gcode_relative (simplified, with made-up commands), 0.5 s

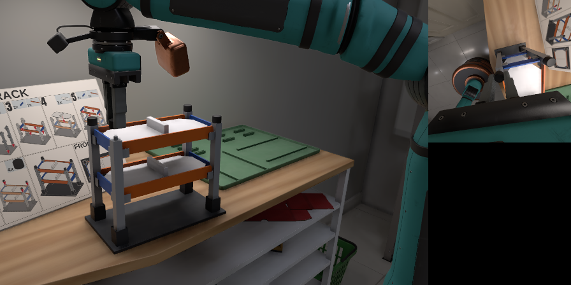R 614 126 262, 0 0 -100, 87 -50 0, 19. Camera 220 653 446, 34 -88 -33, -93 -38 4

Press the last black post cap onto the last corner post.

G91 G1 X0.2 Y-1.2 Z-1.2 A0.0 B0.0 C0.0 S0.0
